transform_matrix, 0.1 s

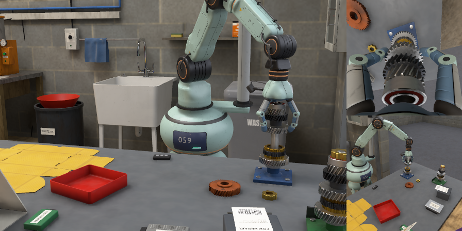R 394 350 175, -1 -1 -100, -67 74 0, 74, tips 0 -45 146, 39 23 146, -39 23 146. Base. Camera 1669 333 487, -95 -24 -22, -24 97 -1
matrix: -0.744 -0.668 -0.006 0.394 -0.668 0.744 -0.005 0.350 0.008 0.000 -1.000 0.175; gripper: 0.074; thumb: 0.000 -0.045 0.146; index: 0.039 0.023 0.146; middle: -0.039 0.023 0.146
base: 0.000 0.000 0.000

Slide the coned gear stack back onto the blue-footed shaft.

matrix: -0.744 -0.668 -0.004 0.394 -0.668 0.744 -0.003 0.349 0.005 0.000 -1.000 0.156; gripper: 0.059; thumb: 0.000 -0.007 0.132; index: -0.008 -0.005 0.120; middle: 0.007 -0.005 0.120
